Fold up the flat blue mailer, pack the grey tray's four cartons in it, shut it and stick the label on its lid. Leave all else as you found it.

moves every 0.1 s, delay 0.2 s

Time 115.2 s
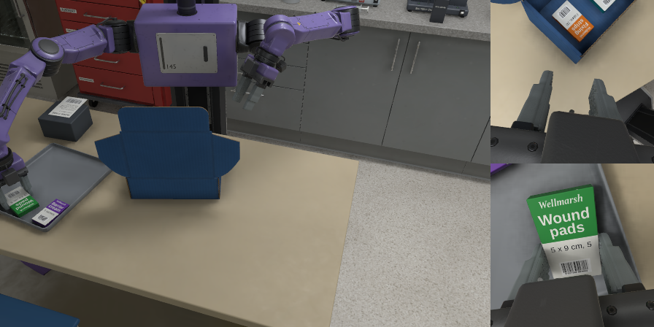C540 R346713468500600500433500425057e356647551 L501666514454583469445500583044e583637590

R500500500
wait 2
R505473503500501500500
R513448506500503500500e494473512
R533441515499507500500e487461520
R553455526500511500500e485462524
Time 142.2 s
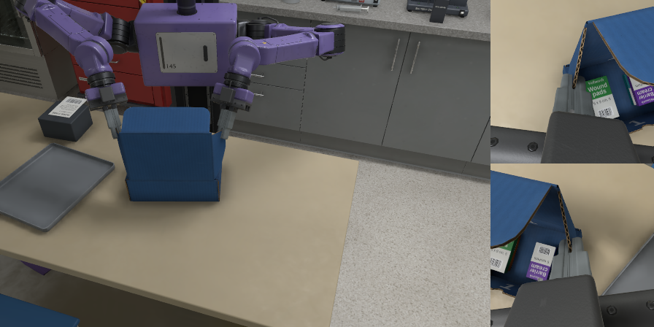C540 R423669480516576437403499475002e357609573 L486669479483577438404501527002e564636560

R510511503481525497500e561470509 L490512504481475503500e481490490
R506517506475517498500e553480507 L494517506474484503500e491501493
R501523509469508499500e539494496 L498523508468493502500e500513494
R500527510467504500500e520513474 L500527509466497501500e500521491
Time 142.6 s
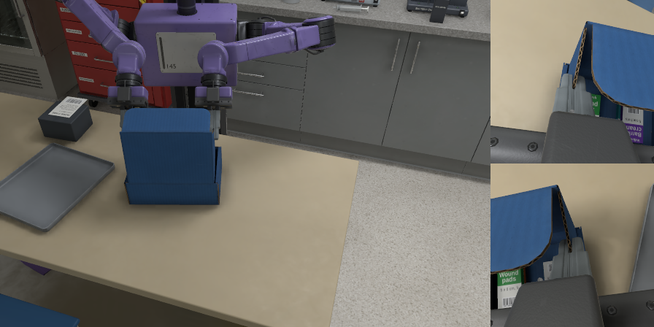C540 R427672481494560420400502509002e379597576 L482672481504561421400498494002e557632556

R500527509469501500500e506527459 L500526509468499501500e498526488
R501525508473500499500e490543449 L500524508472499501500
R502522508476499499500e467566444 L500521508476499500500
R500515507483500499500e462563456 L500515507483500500500
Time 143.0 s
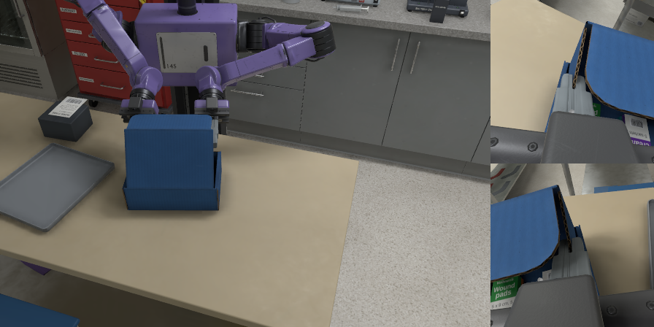C540 R428680485492529405401505509002e383604564 L481680484505530405400494493002e557640553

Re472542477 L499507505491500500500
R498501501
hold
L501499500499500500500
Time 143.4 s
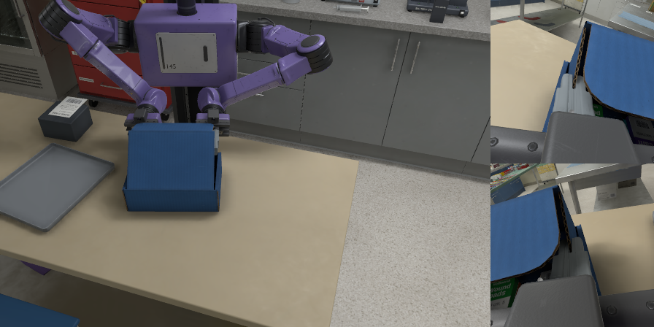C540 R428685487493511401401507508002e373620553 L481685486505512401400493494002e555645550

hold
L500500499
L500500500499500500518
hold
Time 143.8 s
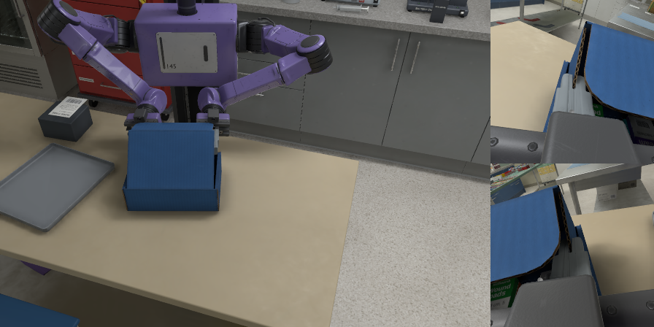C540 R428685487493511401401507508002e373621553 L481685486505511401400493494002e555645550

hold
L500500500
L500500501
L503498519501501499500
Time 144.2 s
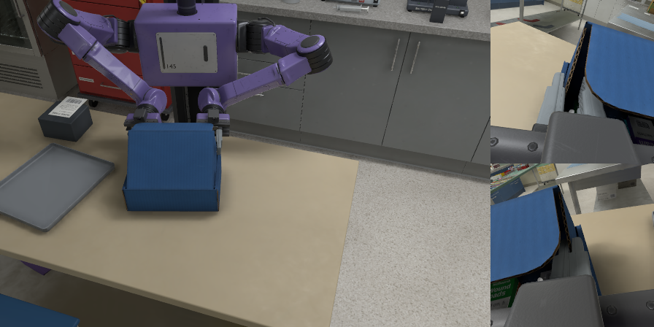C540 R428685487493511401401507508002e373620553 L482685486505511401400493494020e555645550

L509496541503501496500
L526495540511499492500
L544496521521496489503
L546495496530498483500e537476542
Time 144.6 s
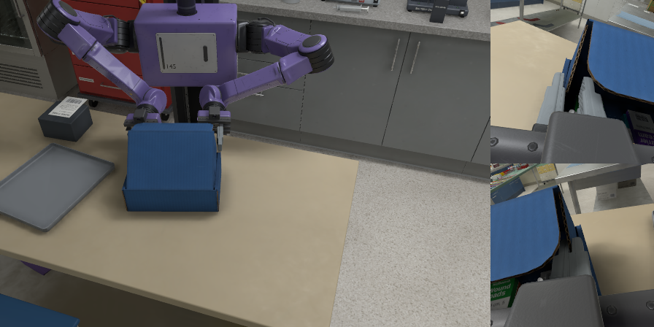C540 R428685487493511401401507508002e373620553 L485684497505515401400497495020e560644554

L534493482536506478505e527476537
L518485478538516476500e514477527
L508476480537523477508e503477517
L501467486535528478500e496479508
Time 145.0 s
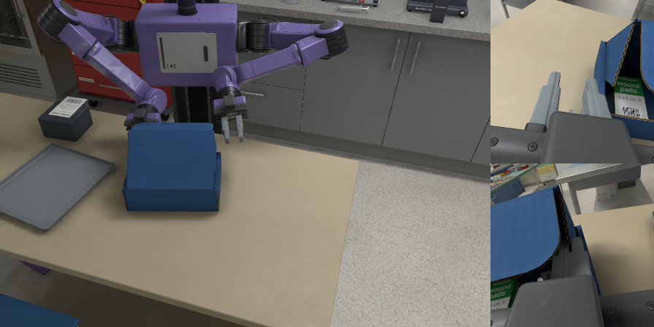C540 R428685487493511401401507508002e373620553 L498682493509551415403523504028e571636567

L497460490533531480511e487479498
L494457493532534481500e479479489
L492457495532535482511e469478481
L478467499531537484500e457480473
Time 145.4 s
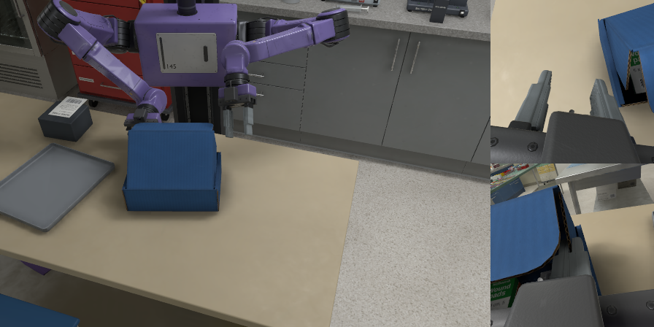C540 R428685487493511401401507508002e373620553 L499671488501578438417536544047e567628568

L460480502529538487509e446484466
L442493506527539490500e435491462
L433500507526539492510e427497463
L429505508523535494500e420504467
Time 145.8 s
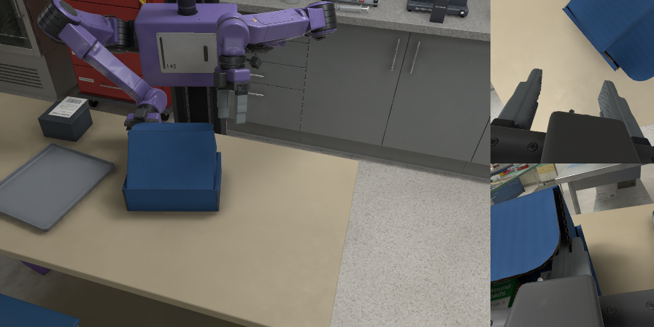C540 R428685487493511401401507508002e373620553 L489660488497596472455524586067e549622557

L430507507520530495506e417508474
L438514505513520497500e430512483
L449520503e449513490
L468527501e476514493
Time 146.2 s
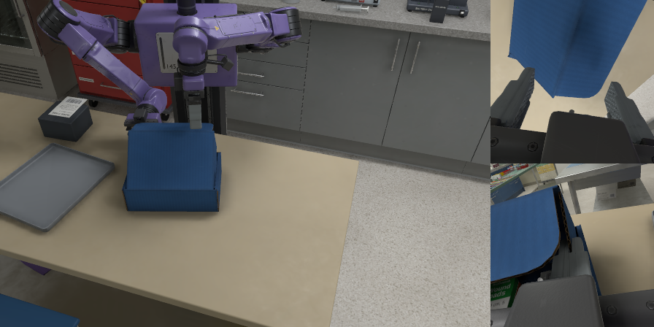C540 R428685487493511401401507508002e373620553 L462662491500600503499497600083e520624547

L486528500
L498521499
R501500500499500500518
L500503500
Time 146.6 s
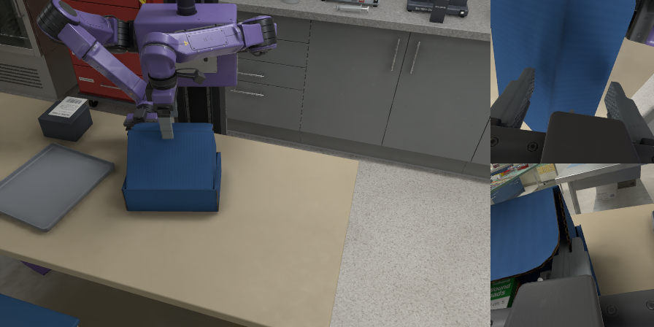C540 R428685487493511401401507508002e373620553 L453671491500600505501495600083e515628545

hold
hold
R500499502
R498498519501499501500e484507502
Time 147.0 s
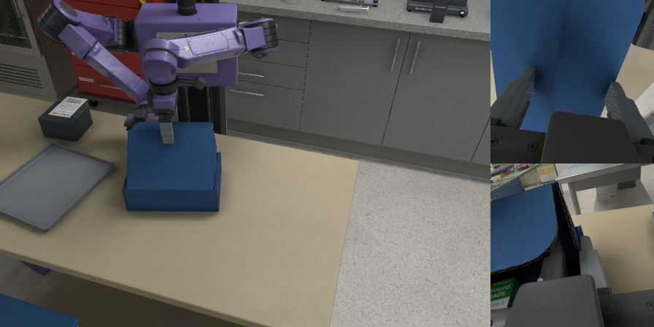C540 R428685487493510401401507508020e373621553 L453672491500600504501496600083e515629544

R494496539502498504500e466517504
R477496540509501506500e445520515
R457496525518506508500e440509531
R454496501527503514500e445493545
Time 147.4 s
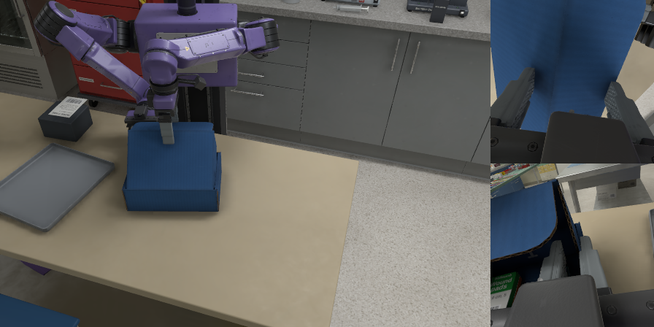C540 R425684497493514401400503507020e363625555 L454672491500600504501496600083e515628544

R465495486533496519507e460485546
R480494478535487522500
R488494477535481521507
R494497479533474519500
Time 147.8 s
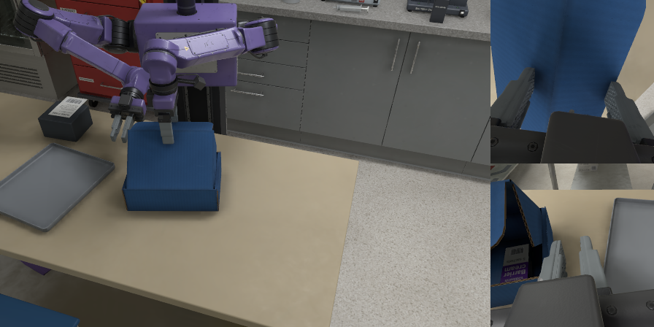C540 R412683495488547413402480502027e347622570 L453672491500600504501496600083e515629544

R498501481531469516511e492504505
R500504483529466513500e497510494
R500506484528465512511e504511485
R502507485526463511500e510513478
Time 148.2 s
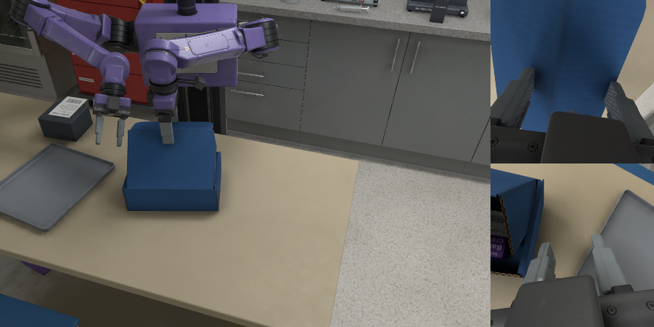C540 R410683488500574433412468465045e345622573 L453672491500600504501496600083e515629544

R504508486524461508510e514516473
R509509486520459502500e513523471
R512510487517457496510e513527471
R516512488514457491500e517531469
